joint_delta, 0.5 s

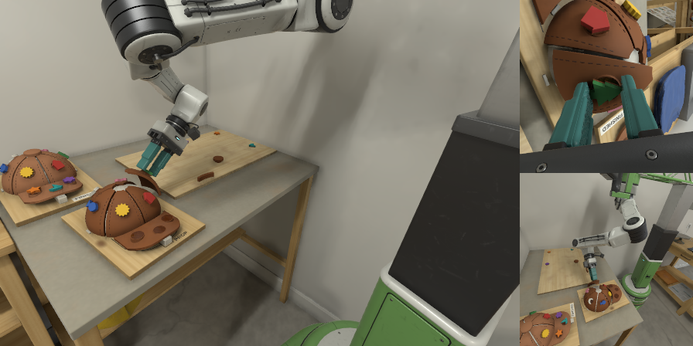R joints -91 81 124 116 -38 -104 -56, 523 348 969, -24 70 -67, -23 63 74, 32. Torso joints 580. Base. Camera -128 496 1304, 69 -56 -47, -59 -80 8

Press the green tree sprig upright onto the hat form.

R504474526459529528501468 B500500500
